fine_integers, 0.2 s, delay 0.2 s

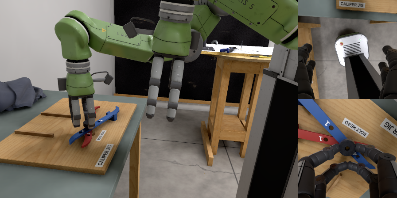R 496 -82 55, 0 0 -100, -31 95 0, 23, tips 19 -19 145, 18 20 146, -18 5 140, -18 -5 140. L 303 81 195, 6 -10 -99, -23 -97 9, 126, tips 18 74 147, 18 -74 147, -18 -74 147, -18 74 147. Base. Camera 396 509 349, -14 -93 -35, -99 13 4
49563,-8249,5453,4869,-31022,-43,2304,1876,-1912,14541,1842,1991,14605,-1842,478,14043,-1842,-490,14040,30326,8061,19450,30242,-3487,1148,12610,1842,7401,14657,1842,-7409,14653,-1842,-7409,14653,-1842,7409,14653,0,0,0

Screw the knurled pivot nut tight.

49272,-9881,5401,-10127,-29752,44,822,1871,1191,12940,1842,-2507,11894,-1842,-2026,12436,-1842,2014,12433,30320,8061,19451,30251,-3488,1158,12610,1842,7401,14657,1842,-7410,14652,-1842,-7410,14652,-1842,7409,14653,21,10,1
